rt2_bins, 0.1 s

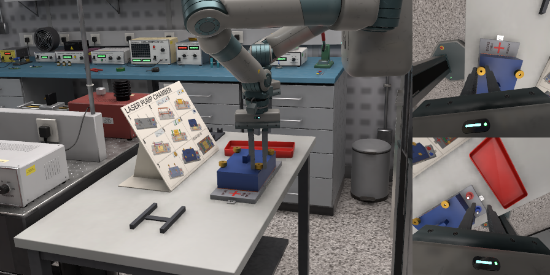R 386 -118 121, 0 0 -100, -76 -65 0, 33. L 384 132 89, 0 0 -100, 100 3 0, 23. Base. Camera 282 1595 633, 17 -94 -29, -99 -16 -5

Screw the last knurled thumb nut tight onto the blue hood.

0 128 128 128 128 128 128 189 128 128 128 128 128 150 220 128 128 128
